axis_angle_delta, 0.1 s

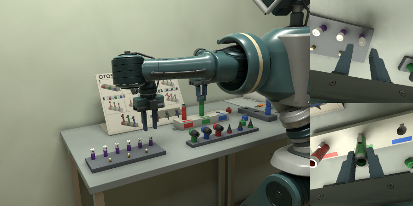R 498 26 927, 0 0 -100, 1 -100 0, 22. L 352 370 895, 0 0 -100, 1 -100 0, 30. Base. Camera -587 796 1248, 87 -42 -24, -44 -89 -5

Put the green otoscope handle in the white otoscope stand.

right position: 0.0 0.0 -0.2; rotation: 0.78 -0.62 -0.03 0.1; gripper: 1.6
base: 0.0 0.0 0.0
